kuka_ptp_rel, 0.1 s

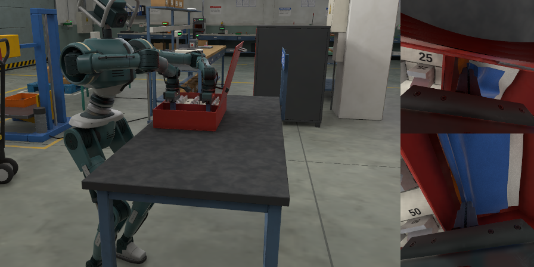R joints 95 -20 -106 88 -84 74 -91, 274 174 44, 1 -1 -100, 29 -96 1, 2. L joints 83 52 -92 106 83 -83 71, 447 231 44, 1 0 -100, 29 -96 0, 2. Torso joints 392. Base. Camera 1298 -1447 503, -45 85 -28, 88 47 1

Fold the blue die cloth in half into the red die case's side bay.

R: PTP_REL {A1 1.21, A2 0.65, A3 0.52, A4 1.40, A5 0.00, A6 0.61, A7 0.69}
R: GRIP(0.0)
L: PTP_REL {A1 0.60, A2 -0.19, A3 0.40, A4 0.81, A5 -0.43, A6 -0.31, A7 1.02}
L: GRIP(0.0)
